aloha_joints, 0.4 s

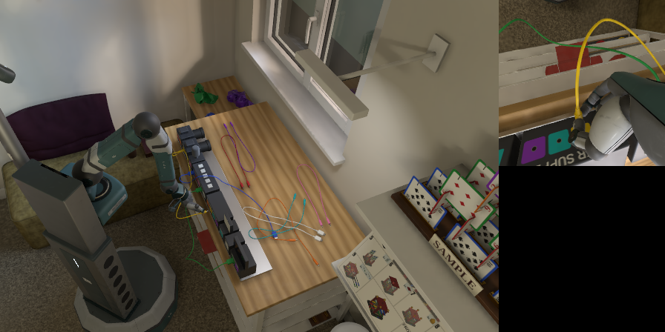R joints 54 44 136 -33 -136, 292 -377 832, 14 -90 -42, 36 44 -82, 1, tips 17 35 107, 19 56 108, 7 45 63. Torso joints 671. Base. Camera -577 -974 2351, 61 27 -75, 44 -90 4
[0.942, 0.761, 2.375, -0.583, -2.377, 0.01, 0.017, 0.035, 0.107, 0.019, 0.056, 0.108, 0.007, 0.045, 0.063, 0.671, 0.000, 0.000, 0.000]

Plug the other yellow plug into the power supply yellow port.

[0.931, 0.767, 2.328, -0.533, -2.425, 0.00, 0.020, 0.049, 0.098, 0.021, 0.042, 0.099, 0.007, 0.045, 0.063, 0.671, 0.000, 0.000, 0.000]
